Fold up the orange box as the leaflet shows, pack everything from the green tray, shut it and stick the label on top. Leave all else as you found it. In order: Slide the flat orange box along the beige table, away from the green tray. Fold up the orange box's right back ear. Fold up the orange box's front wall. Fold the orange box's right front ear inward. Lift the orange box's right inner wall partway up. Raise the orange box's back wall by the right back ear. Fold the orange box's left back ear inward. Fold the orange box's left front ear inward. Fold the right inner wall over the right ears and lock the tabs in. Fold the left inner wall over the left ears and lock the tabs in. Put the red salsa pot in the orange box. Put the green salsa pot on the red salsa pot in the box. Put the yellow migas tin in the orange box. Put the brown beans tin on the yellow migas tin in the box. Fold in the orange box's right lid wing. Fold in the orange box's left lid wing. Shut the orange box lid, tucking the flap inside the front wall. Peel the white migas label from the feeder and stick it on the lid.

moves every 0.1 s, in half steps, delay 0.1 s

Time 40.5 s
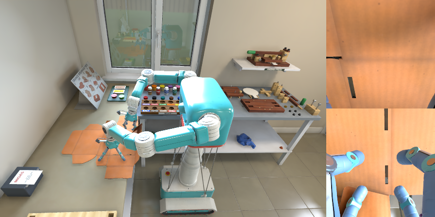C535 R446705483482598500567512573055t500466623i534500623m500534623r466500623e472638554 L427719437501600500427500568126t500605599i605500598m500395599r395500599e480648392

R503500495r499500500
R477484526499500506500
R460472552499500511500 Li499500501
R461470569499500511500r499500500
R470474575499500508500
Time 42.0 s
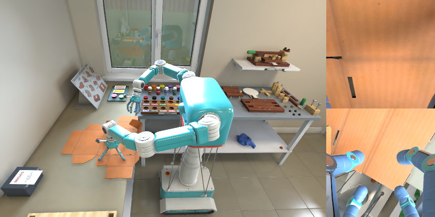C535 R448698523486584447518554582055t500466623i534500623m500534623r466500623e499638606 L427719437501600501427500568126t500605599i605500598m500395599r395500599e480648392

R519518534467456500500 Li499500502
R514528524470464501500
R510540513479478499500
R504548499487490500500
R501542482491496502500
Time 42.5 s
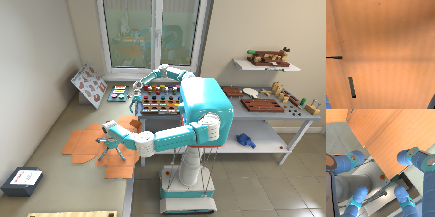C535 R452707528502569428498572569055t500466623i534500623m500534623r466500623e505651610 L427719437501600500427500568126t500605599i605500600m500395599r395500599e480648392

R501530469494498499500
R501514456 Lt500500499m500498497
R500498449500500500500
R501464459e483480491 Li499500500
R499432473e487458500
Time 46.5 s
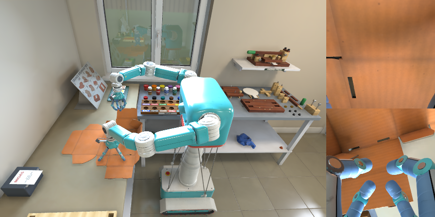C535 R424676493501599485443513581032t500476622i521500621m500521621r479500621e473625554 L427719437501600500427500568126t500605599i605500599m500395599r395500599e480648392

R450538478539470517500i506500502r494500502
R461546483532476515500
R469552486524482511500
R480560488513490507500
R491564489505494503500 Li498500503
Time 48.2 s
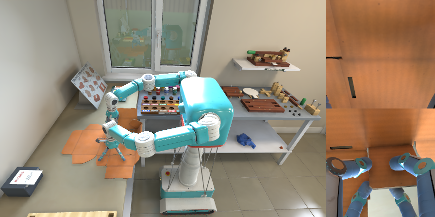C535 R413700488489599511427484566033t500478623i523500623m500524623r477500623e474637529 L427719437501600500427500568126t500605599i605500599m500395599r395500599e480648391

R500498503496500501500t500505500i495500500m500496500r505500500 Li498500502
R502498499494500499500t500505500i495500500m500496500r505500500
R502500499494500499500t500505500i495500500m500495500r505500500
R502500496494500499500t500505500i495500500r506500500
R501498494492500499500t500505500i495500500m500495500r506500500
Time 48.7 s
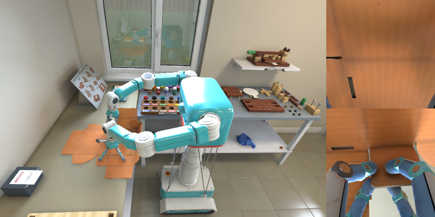C535 R414700488489599506427487567018t500486623i516500623m500518623r485500623e473636534 L427719437501600500427500568126t500605599i605500599m500395599r395500599e480648392

R502500493492500499500t500505500i495500500m500495500r506500500
R501500494t500505500i495500500m500495500r506500500
Rt500505500i494500500m500495500
R498504497502500499500t500499500i494500500m500495500r501500499
R499510498i497500499m500495499 Li498500503
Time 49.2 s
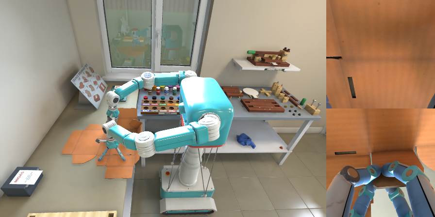C535 R415700487489599502427491568007t500492624i510500624m500512623r490500625e473637534 L427719437501600500427500568126t500605599i605500599m500395599r395500599e480648392

R499512498t500506497i493500496m500494497r510500495
R499512498t500515492i483500488m500484490r521500488
R499510498t500521487i474500480m500476482r529500480
R499510498t500521486i472500479m500475481r530500478 Lm500499499
R500512500r529500479 Lr499500499
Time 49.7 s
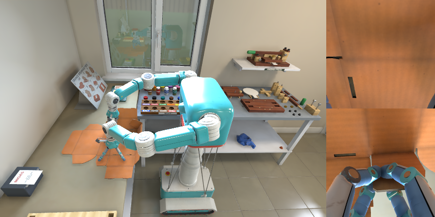C535 R415701487489599503427491568002t500493623i508500623m500508622r492500623e473637534 L427719437501600500427500568126t500605599i605500599m500395599r395500599e480648392

R498514501t500519487 Lt500499500
hold
Lm500498497
Li499500501
Lr498500497
L509520495t500498503i496500505m500502503r503500503
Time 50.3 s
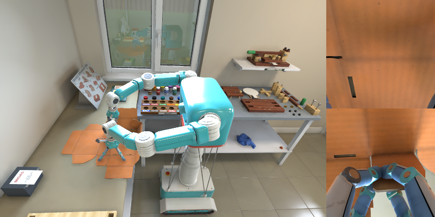C535 R415701486489599502427491568001t500494623i507500623m500508622r492500623e473637534 L427719437501600501427500568126t500605599i605500599m500395599r395500599e480648392

L508492494498504494500t500489509i489500511m500511510r511500510
R498516501 L508460491498508494500m500512510r511500510
L508440481502518499500t500491507i487500510m500513510
R498514504 L509436473505530506500t500500498i488500508m500513509
L513442459507544512500i488500508m500512509r499500498
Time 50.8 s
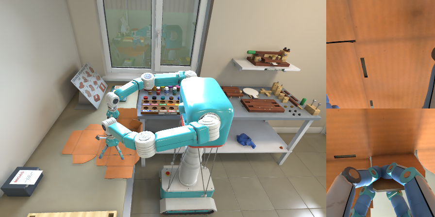C535 R415701486490599502427491567001t500494623i507500623m500508622r492500623e473637534 L428709434501600501434500575126t500588615i592500611m500409611r408500612e481644388

L517450448510554515500t500503496i489500508m500512508r486500487
L521456440511562517500t500495503i488500508m500513508r486500486
L522458437512566518500t500489508i487500507m500514505
L522460437515566519500t500486510i486500505m500513503
L522464437518564519500t500486509i487500503m500511501
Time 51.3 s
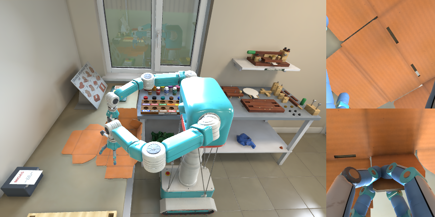C535 R415701486490599502427491567001t500494623i507500623m500508622r492500623e473637534 L434695418487598517491482598126t500583617i573500622m500431623r396500601e494636360

L522472434522564518500t500487506i489500501m500512500
L523476433526562517500t500489503i488500500m500511500
L523482433532560515500t500491501i489500500m500511500
L522488431537560514500t500492500i489500500m500511500
L522492431540560512500t500490500i489500500m500511500
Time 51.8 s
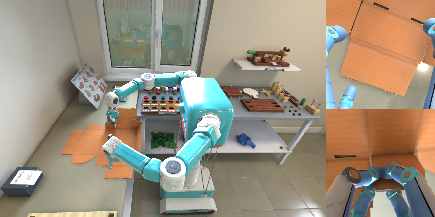C535 R415701486490599502427491567001t500494623i507500623m500508622r492500623e473637534 L440689400491586550548460578105t500565624i555500623m500447623r396500601e511639344

L522492437537556511500t500490500i489500500m500511500
L513494464525534509500t500490500i489500500m500512500
L504498489t500491500i489500500m500505500
Lt500493500i495500500m500505500
Lt500495500i495500500
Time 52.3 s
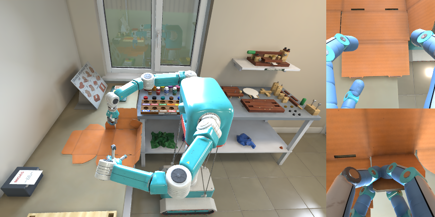C535 R415701486490599502427491567001t500494623i507500623m500508622r492500623e473637534 L444688392501575566568451554078t500551624i540500624m500460623r396500601e514644342

hold
hold
L496500501t500498500
L496502501t500497500
hold
Lt500497500
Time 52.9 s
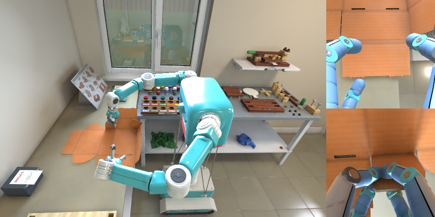C535 R415701486490599502427491567001t500494623i507500623m500508622r492500623e473637534 L443688392501575566568451554071t500546624i538500624m500462623r396500601e514644342

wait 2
Lt500499500
R501514504502500503500 Lt500504500i491500498m500509498r504500505
R508516507503502513500 Lt500490499i473500491m500528491r517500516
R515518509503502523500 Lt500503500i501500500m500499500r506500506
R522520508503502526500 Lt500498500i509500502r508500505
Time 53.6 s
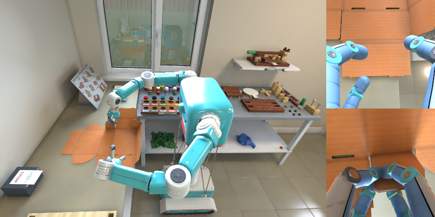C535 R415701487482598503428485568001t500494623i507500623m500508622r492500623e473636537 L443688392501575566568451554051t500541623i523500620m500476620r405500609e514644342

R525522503504502525500 L500498500r504500502
R527526499508502519500 Lt500498499r508500504
R527530499511504517500 Lt500496499i503500500r510500506
R529534498511506514500 Lt500496500r509500506
R530538496511508511500 Lr512500508
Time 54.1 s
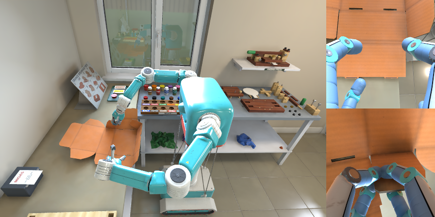C535 R420701486459591509436465568001t500494622i507500623m500508622r493500623e472631544 L443688391501575566568451554064t500540623i537500623m500463623r417500616e514644342

R530540496512512506500 Lt500498500r511500507
R528542496514516502500 Lt500499500r513500505
R525542496512520496500 Lr514500502
R520542497508522494500 Lr511500501
R518540496505524491500 Lr511500500
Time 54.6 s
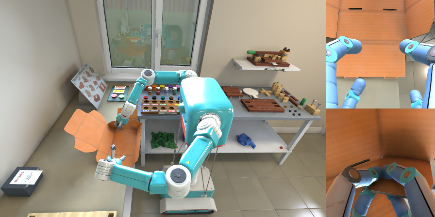C535 R425704483457587523449455573001t500494623i507500623m500508621r493500623e473632535 L443688391501575566568451554062t500538623i538500623m500463623r435500623e514644342

R516538498503528488500 Lr511500500
R513534497500528490500 Lr511500500
R510530497495526494500 Lr511500500
R509528498491524495500 Lr511500500
R509528498491524495500 Lr511500500
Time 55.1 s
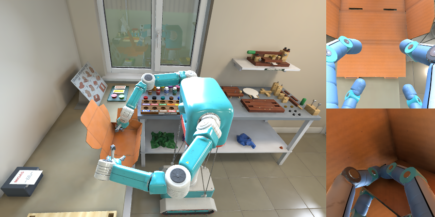C535 R428708481466589530464458583001t500493623i507500623m500508621r493500623e474636528 L443688392501575566568451554062t500538623i538500623m500463623r449500623e514644342

R509528498488522494500 Lr511500500
R507526499486518496500 Lt500487497i483500496m500517496r515500498
R506522501485514497500 Lt500499500i501500500m500499500r502500500
R507522502485510497500r529500478 Lt500502500i503500500m500497500r501500500
R505522503486506496500 Lt500507501
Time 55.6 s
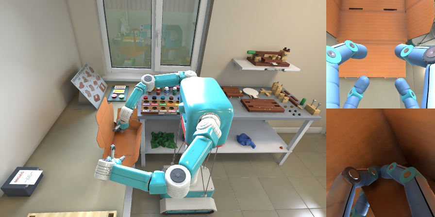C535 R429711480471593523478470593001t500493623i507500623m500508621r493500623e474639531 L443688392501575566568451554055t500534623i534500623m500466622r462500623e514644342

R505520503491502495500 Lm500496501
R505520503495500497500
hold
R505522503
hold
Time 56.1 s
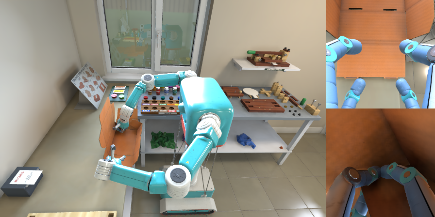C535 R429711480471594519479474594001t500494623i507500623m500508621r493500623e473639533 L443688392501575566568451554062t500538623i537500623m500462623r462500623e514644342

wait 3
L463524509506502501500t500496500i496500500m500505500r505500500
L428548516510502503500
L415558521512500503500t500495500i496500500m500506500r505500500
L420554525511500504500t500496500i496500500m500506500r505500500
L437546537508500504500t500496500i496500500r504500500
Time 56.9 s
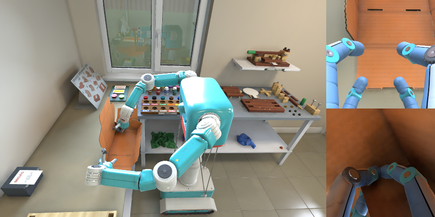C535 R429711480471594519479474594001t500494623i507500623m500508621r493500623e473639533 L427699396501569573570448549051t500533623i533500623m500468623r468500623e499654357

L454534549505500503500t500497500i496500500r503500500
L476520560t500494498i491500498m500510497r510500497
L495508568t500499500i498500500m500500499r501500500
L524502547t500495499i493500499m500508498r508500498
L550500524t500502501i502500501m500496501r497500501
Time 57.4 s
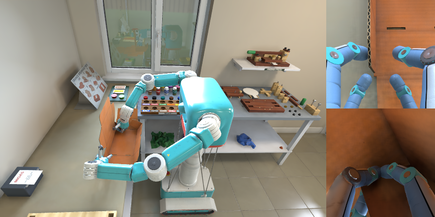C535 R429711480471594519479474594001t500494623i507500623m500508621r493500623e473639533 L423705411500567574571448548040t500528622i527500622m500474622r474500622e495658364

L560498521i503500501r497500501
L556498532
L543498545i502500501e523498474
L531498555e508498491
L513498561e492502509
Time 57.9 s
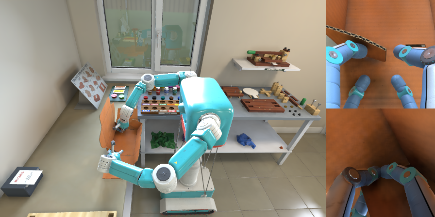C535 R429711480471594519479474594001t500494623i507500623m500508621r493500623e473639533 L436705419499567574570448548045t500529623i530500623m500471623r472500623e503658354

L497500564e482506522
L481500563e469506535
L471498556e465504543
L478498533e477502529
L494498505
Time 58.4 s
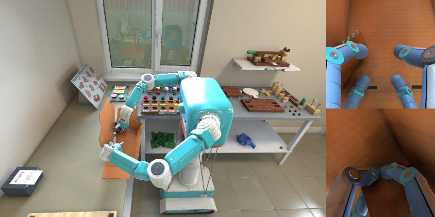C535 R429711480471594519479474594001t500494623i507500623m500508621r493500623e473639533 L433704435500567574571447548045t500529623i529500624m500471623r471500623e497659361

L517498466503500500500
L532494434504500499500
L533490413507500499500i500500499
L526486408508498501500
L530482415512494508500
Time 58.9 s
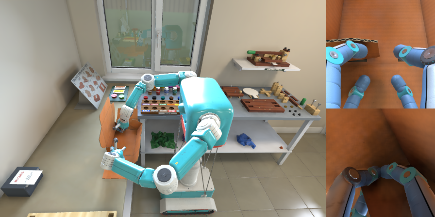C535 R429711480471594519479474594001t500494623i507500623m500508621r493500623e473639533 L439703421499564577570446546045t500529623i530500623m500471623r471500623e504659354

L540478428515490519500
L555480447516482530500
L568484464517476538500
L581498480515476539500
L586510493513476536500e622494464
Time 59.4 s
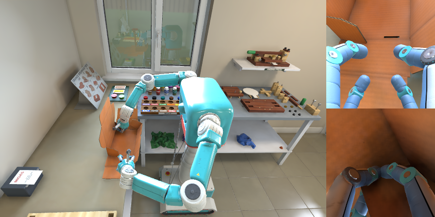C535 R429711480471594519479474594001t500494623i507500623m500508621r493500623e473639533 L455699405469547583575460552045t500529623i529500623m500471623r471500623e537657334

L579518509511480530500e602504481
L563520524508484527500e582530497
L539516543505490522500e550550509
R505524503 L515506554502496516500e514544512
L485486540500498513500e486524508
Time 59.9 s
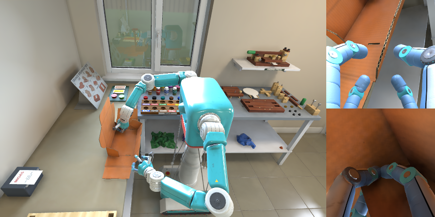C535 R429711480471594519479474594001t500494623i507500623m500508621r493500623e473639533 L469702411449533579576473560045t500529623i529500623m500471623r471500623e555662332

L464468516500500513500e474508505
L456464509501500512500
L458466515500500510500
L462474523499500508500
L464482529499500508500
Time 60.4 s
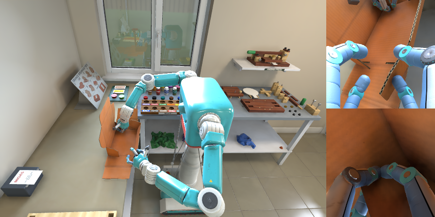C535 R429711480470594519479474594001t500494623i507500623m500508621r493500623e473639533 L459694417445526579578482560045t500529623i529500623m500471623r469500623e546665334

L468494530
L471506525
L474516515501500494500
L473520508501500489500
L471520505501500482500
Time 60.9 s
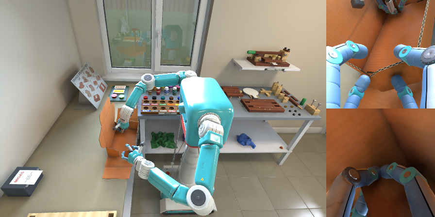C535 R429711480470594519479474594001t500494623i507500623m500508621r493500623e473639533 L451696423446527579578481560045t500529623i529500623m500471623r472500623e536666337

L471520502500500474500
L469518499499498470500
L468520498500498467500t500498500
L478516497500500477500i497500499m500503499r503500499
Lt500491498i492500498m500509498r509500498
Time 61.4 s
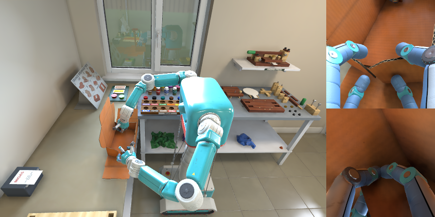C535 R429711480470594519479474594001t500494623i507500623m500508621r493500623e473639533 L444700423454539580571462560048t500533624i529500622m500471623r472500623e525660339

Lt500487496i486500496m500515495r514500496
Lt500486495i487500496m500514495r515500495
Lt500488496i494500498m500505498r508500497
L497500500500500500500t500491498i502500501m500497501r501500500
Lt500492498m500495502
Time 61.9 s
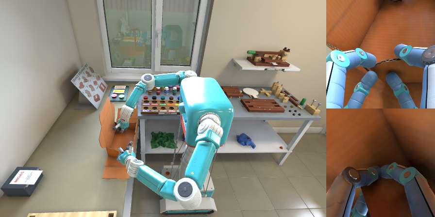C535 R429711480470594519479474594001t500494623i507500623m500508621r493500623e473639533 L444700423455540580570461560032t500529623i517500619m500484619r480500620e525660339

hold
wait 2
L497500500500500500500
hold
hold
Lt500493498i498500500m500502500r504500500
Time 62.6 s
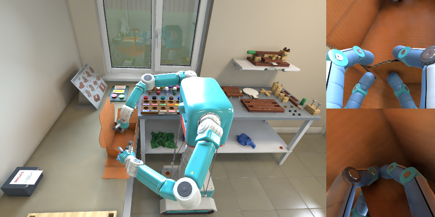C535 R429711480470594519479474594001t500494623i507500623m500508621r493500623e473639533 L444700424455540580570461560034t500528623i520500620m500480620r479500620e525659340

Lt500494498i499500500r503500500
Lt500499499i505500501m500496501r497500501
Lt500506500i514500502m500486502r488500502
Lt500509501i518500503m500481503r483500503
L500500500t500509500i514500502r482500502
Lt500507500r486500501
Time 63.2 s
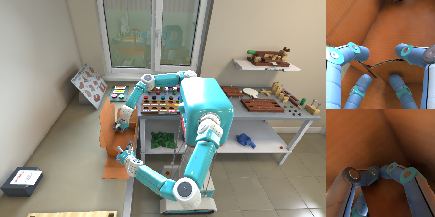C535 R429711480470594519479474594001t500494623i507500623m500508621r493500623e473639533 L444700423455540580570461560053t500535623i532500623m500468623r469500623e525660339

Lt500503500r490500500
Lt500500501
Lt500499500
Lt500498499i498500499m500503499r501500500
Lt500494498i492500498m500508498r510500499
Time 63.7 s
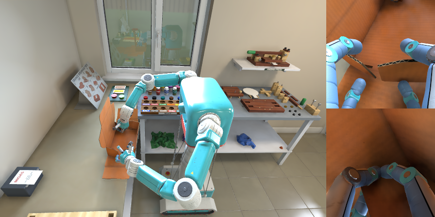C535 R429711480470594519479474594001t500494623i507500623m500508621r493500623e473639533 L444700423455540580570461560063t500538623i537500623m500463623r457500623e525660339

Lt500491498i487500497m500513497r515500498
L496502501t500494499i490500498m500510498r513500498
L488508497506500501500t500496500i495500500m500505500r509500499
L482516494509502498500t500498500i502500501m500498501r505500500
L482516496508504494500t500499500i504500501m500496501r503500500
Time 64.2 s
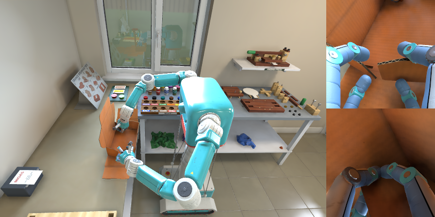C535 R429711480470594519479474594001t500494623i507500623m500508621r493500623e473639533 L443700423455539580570460559048t500535622i526500621m500474621r463500622e525661340

L484516505505508491500i505500501m500495501r502500500
L484514515499514486500t500498500i504500501m500496501r501500501
L486512521494518482500i503500501m500497501r500500501
L490510526491520479500i503500501m500497501
L491510527488522479500r499500500
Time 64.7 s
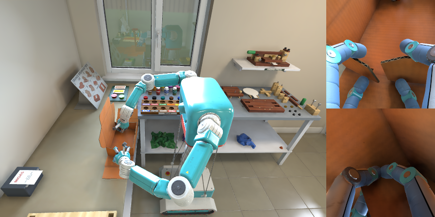C535 R429711480470594519479474594001t500494623i507500623m500508621r493500623e473639533 L439703425467543584570451552056t500538623i531500622m500469623r463500623e518664345

L493510526488522479500
L494510528489522480500t500499500
L494508528489522480500
L495506522491520482500m500499500
L497504512
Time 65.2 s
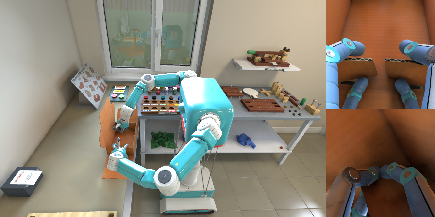C535 R429711480470594519479474594001t500494623i507500623m500508621r493500623e473639533 L438706433494556583569442543057t500537623i534500623m500467623r463500622e504661355

L499502506500504497500
hold
R505522503 Lr499500501
hold
L498506501
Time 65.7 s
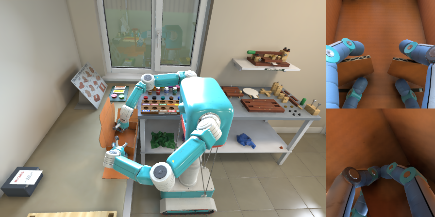C535 R429711480471594519479474594001t500494623i507500623m500508621r493500623e473639533 L438706434501557582569440541058t500537623i534500623m500466623r463500623e501660358

L498512501
L500516500
L500518500
L500518500
R504524502 L500520500
hold
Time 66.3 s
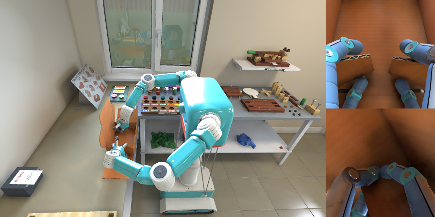C535 R429711480470594519479474594001t500494623i507500623m500508621r493500623e473639533 L438707434501557582569440541058t500538623i536500623m500467623r464500622e500661358

hold
Lt500499500i498500500
L500518497t500499500i499500500r499500500
L500516497t500501500i501500500m500499500
L500514497t500502500i502500500m500498500r497500500
L500512497m500497500
L499508496r497500501
Lr496500501
Lm500496501
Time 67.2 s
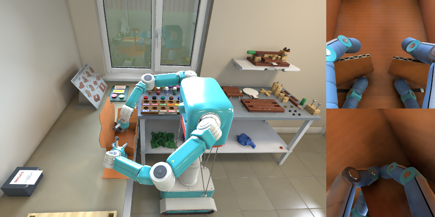C535 R429711480471594519479474594001t500494623i507500623m500508621r493500623e473639533 L438707434501557582569440541060t500541623i539500623m500467622r465500622e501661358

Li499500500m500495501r495500501
Lr494500501
Lm500494501
Lr493500501
L499514496m500493502r492500502
L499518496m500492502
L500520497r491500502
Lt500499500m500491502r490500502
L500522497i498500500m500490502
Lr489500502
Lm500489502r488500502
hold
Lm500488502r487500502
Lm500487502r486500502
R497504500500500500500t500513492i481500488m500484490r520500487
R501510502500500497500t500503499i495500498m500496498r505500498 L500524497t500498500m500486502r485500502
R504516502501502494500t500499500i501500500m500501500r499500500 Lm500485502r484500502
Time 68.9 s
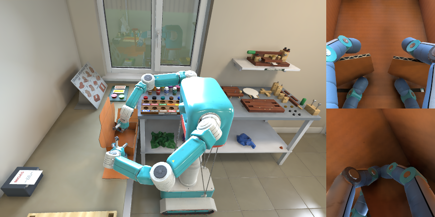C535 R429711480470593519479474594001t500493623i507500623m500508621r493500623e473639533 L438707434501557582569440541060t500541623i539500623m500467622r465500622e501661358

R504514502t500498500i503500500m500503500r498500500
R504512502t500496500i503500500m500504500r497500500 Lm500484502r483500502
R506508501t500494500i505500500m500506500r493500500 L500522497
R507496499t500489500i509500500m500511501r489500500 Lm500483501r482500501
R509474498t500488501i509500500m500507502r488500500 Lm500482501r481500501
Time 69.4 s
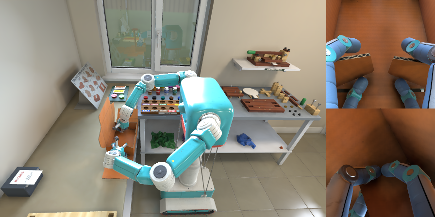C535 R429711481472594520479474594009t500490622i512500623m500513621r490500622e473639533 L438707434502557582569440541060t500540623i539500623m500467623r464500622e501661358

R506448498t500490501i505500500m500503501 Li497500500
R507436499t500498500m500500501r498500500 Lm500482501r481500501
R513434500t500502500i499500500 Lm500482501r480500501
R518434501r502500500 L502524496m500481501
R520440499 Lr480500501
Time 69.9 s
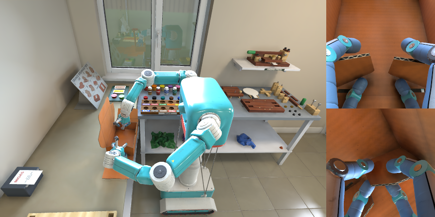C535 R433697481472594520479474594024t500481623i518500623m500518623r481500623e473628537 L438707434502557582569440541061t500540623i539500623m500466622r464500622e501661358

R512466499 Lr479500501
Lm500480502
Lr478500501
Lt500500499
Lm500479501
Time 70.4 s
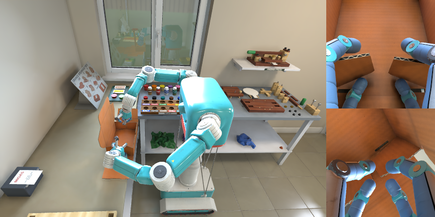C535 R435691481472594520479474594022t500482623i518500623m500518623r482500623e473626537 L438707434501557582569440541061t500540623i539500623m500466623r463500622e501661358

R497498500499498498500t500498500i503500500m500502500r498500500 Lr477500501
R497490522488486494500t500489500i511500500m500511500r490500500 Li497500500r477500500
R498478555473470491500t500484500i516500500m500516500r484500500
R498472578463462489500i514500500 Lt500499501m500478501r476500500
R500470581462460487500
R500470577463458486500 Lr476500500
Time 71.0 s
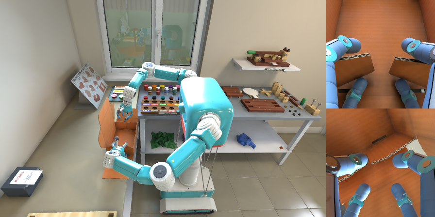C535 R435686493478597493457496590051t500467623i532500623m500532623r468500623e475626567 L438707434501557582569440541062t500540623i539500623m500465623r463500622e500661358

R498470578463458486500 Lm500478501
R498478581462462487500
R498486581459466489500 Lm500477501r475500500
R497498584457472494500
R495512588453480496500
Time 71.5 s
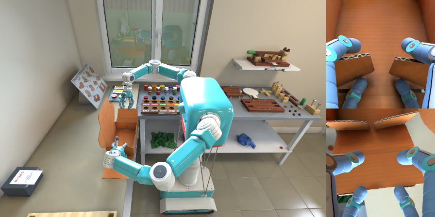C535 R436680511496590457432529568055t500466623i534500623m500534623r466500623e485632590 L438707434501557582569440541062t500540623i539500623m500465623r463500622e500661358

R495526591452488497500 L502524496
R495534591450494498500 Lm500477501r474500500
R495526565463498499500
R498512527 Lt500500499m500477501r474500499
hold
